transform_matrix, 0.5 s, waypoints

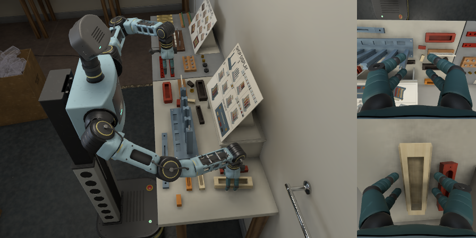R 582 -210 33, -1 1 -100, 12 99 1, 68, tips 19 -42 131, 19 42 131, -19 42 131, -19 -42 131. L 342 331 310, 0 0 -100, 0 100 0, 40, tips 19 28 131, 19 -28 131, -19 -29 131, -19 29 131. Base. Camera 322 -852 1180, 3 68 -73, 100 -9 -4
right matrix: -0.993 0.117 -0.005 0.582 0.117 0.993 0.008 -0.210 0.006 0.007 -1.000 0.033; gripper: 0.068; thumb: 0.019 -0.042 0.131; index: 0.019 0.042 0.131; middle: -0.019 0.042 0.131; ring: -0.019 -0.042 0.131
left matrix: -1.000 0.000 -0.001 0.342 0.000 1.000 0.005 0.331 0.001 0.005 -1.000 0.310; gripper: 0.040; thumb: 0.019 0.028 0.131; index: 0.019 -0.028 0.131; middle: -0.019 -0.029 0.131; ring: -0.019 0.029 0.131
base: 0.000 0.000 0.000

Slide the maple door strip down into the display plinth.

right matrix: -0.993 0.116 -0.002 0.582 0.116 0.993 -0.001 -0.210 0.001 -0.001 -1.000 0.021; gripper: 0.066; thumb: 0.019 -0.039 0.131; index: 0.019 0.039 0.131; middle: -0.019 0.039 0.131; ring: -0.019 -0.039 0.131
left matrix: -1.000 0.000 -0.001 0.343 0.000 1.000 0.008 0.330 0.001 0.008 -1.000 0.311
